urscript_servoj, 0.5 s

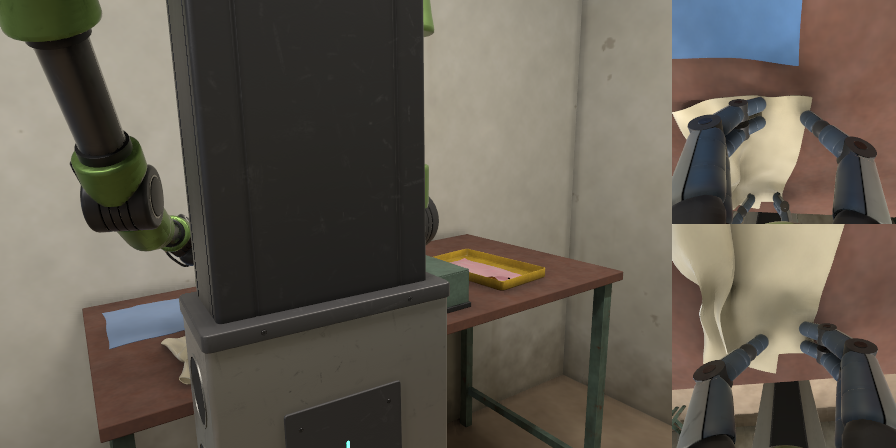R joints -27 -7 90 38 -69 105, 370 -4 18, 0 -1 -100, 5 -100 1, 34, tips 0 -26 146, 12 25 146, -12 25 146. L joints -21 26 48 40 -66 95, 561 -33 19, 0 3 -100, -4 -100 -3, 37, tips 0 27 145, 12 -28 147, -12 -28 146. Torso joints 804. Base. Camera -555 184 474, 88 -43 -20, -44 -90 -4
servoj([-0.4713, -0.1228, 1.5775, 0.6659, -1.2117, 1.8307]) # right
rq_move(186) # right
set_thumb([0.000, -0.026, 0.146]) # right
set_index([0.012, 0.025, 0.146]) # right
set_middle([-0.012, 0.025, 0.146]) # right
servoj([-0.3750, 0.4520, 0.8423, 0.6965, -1.1440, 1.6540]) # left
rq_move(180) # left
set_thumb([0.000, 0.027, 0.145]) # left
set_index([0.012, -0.028, 0.147]) # left
set_middle([-0.012, -0.028, 0.146]) # left
set_torso([0.804])
set_base([0.000, 0.000, 0.0000])

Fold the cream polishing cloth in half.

servoj([-0.4727, -0.1213, 1.5726, 0.6626, -1.2088, 1.8309]) # right
rq_move(182) # right
set_thumb([0.000, -0.027, 0.146]) # right
servoj([-0.3738, 0.4540, 0.8348, 0.6998, -1.1403, 1.6491]) # left
rq_move(187) # left
set_thumb([0.000, 0.026, 0.145]) # left
set_index([0.012, -0.025, 0.147]) # left
set_middle([-0.012, -0.025, 0.147]) # left
set_base([0.000, 0.000, 0.0001])
